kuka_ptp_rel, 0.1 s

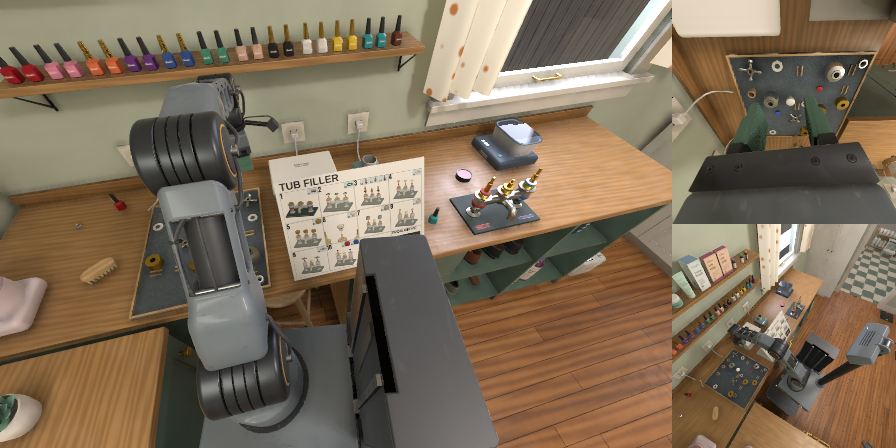R joints 81 32 77 0 72 79, 137 -519 266, -1 1 -100, -33 94 1, 47. Torso joints 579. Base. Head -95 52. Camera -66 91 739, -5 -61 -79, -100 9 0

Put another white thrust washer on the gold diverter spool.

PTP_REL {A1 -0.78, A2 2.17, A3 0.45, A4 -0.04, A5 -2.46, A6 2.51}
